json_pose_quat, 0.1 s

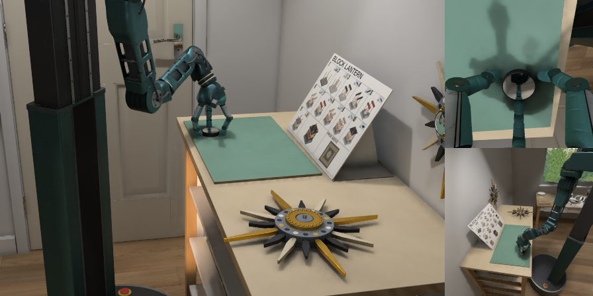R 190 337 26, 0 0 -100, -100 1 0, 70, tips 0 -44 152, 37 22 152, -37 21 153. Base. Camera 929 -1386 742, -35 86 -39, 92 38 2
{"arm": {"position": [0.190, 0.337, 0.026], "rotation": [0.000, -0.705, 0.709, 0.001], "gripper": 0.070, "thumb": [0.000, -0.044, 0.152], "index": [0.037, 0.022, 0.152], "middle": [-0.037, 0.021, 0.153]}, "base": [0.000, 0.000, 0.000]}

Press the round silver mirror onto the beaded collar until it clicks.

{"arm": {"rotation": [0.001, -0.705, 0.709, 0.001], "gripper": 0.064, "thumb": [0.000, -0.040, 0.152], "index": [0.034, 0.020, 0.152], "middle": [-0.033, 0.019, 0.153]}}
